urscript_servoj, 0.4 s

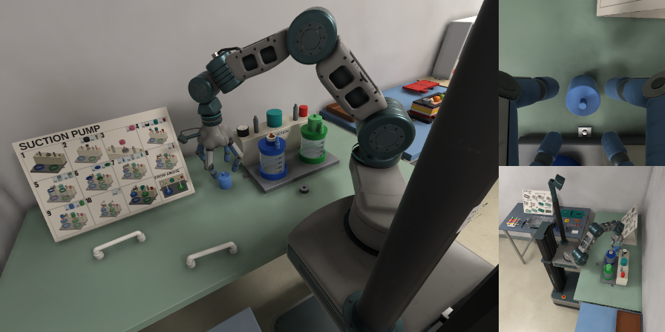R joints 38 -86 33 86 0 61 92, 487 225 88, 0 0 -100, 72 -70 0, 72, tips 0 -45 157, 45 0 157, 0 45 158, -45 0 157. Torso joints 585. Base. Camera -130 376 534, 75 -30 -59, -43 -90 -9
servoj([0.6635, -1.4980, 0.5804, 1.4954, 0.0007, 1.0692, 1.6063])
rq_move(141)
set_thumb([0.000, -0.045, 0.157])
set_index([0.045, 0.000, 0.157])
set_middle([0.000, 0.045, 0.158])
set_ring([-0.045, 0.000, 0.157])
set_torso([0.585])
set_base([0.000, 0.000, 0.0000])

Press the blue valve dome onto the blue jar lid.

servoj([0.6844, -1.5133, 0.6054, 1.4929, -0.0006, 1.0436, 1.6009])
rq_move(157)
set_thumb([0.000, -0.040, 0.157])
set_index([0.041, 0.000, 0.157])
set_middle([0.000, 0.040, 0.158])
set_ring([-0.040, 0.000, 0.157])
set_torso([0.583])
set_base([0.000, 0.000, -0.0005])
